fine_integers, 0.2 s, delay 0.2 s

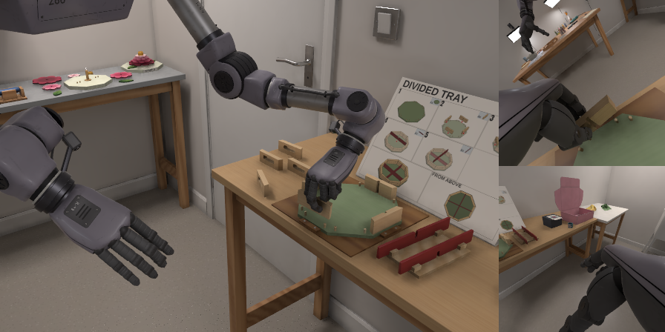R 380 -203 181, 0 50 -86, 100 0 0, 96, tips 15 -12 123, 26 105 124, 5 106 125, -16 106 122, -40 102 103. L 485 243 68, -2 -3 -100, 33 94 -4, 8, tips 15 -34 124, 21 -58 125, 5 -56 125, -12 -43 56, -28 -40 51. Base. Camera 879 -606 610, -51 74 -43, 82 57 -1
37958,-20309,18062,-19258,-19209,-5167,9600,1501,-1207,12306,2592,10546,12443,500,10635,12531,-1610,10621,12173,-3973,10204,10318,48458,24253,6752,-5224,-30819,583,839,1528,-3360,12417,2140,-5780,12491,500,-5617,12544,-1175,-4258,5582,-2777,-4029,5105,0,0,0

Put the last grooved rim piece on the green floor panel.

37918,-20304,18047,-19248,-19203,-5164,9600,1499,-1201,12307,2591,10539,12445,500,10631,12533,-1610,10615,12175,-3972,10200,10320,48566,24185,5463,-5218,-30880,535,0,1746,-5486,11617,2039,-4781,12126,500,-4456,11997,-1166,-4274,5559,-2741,-3973,5077,3,1,-1
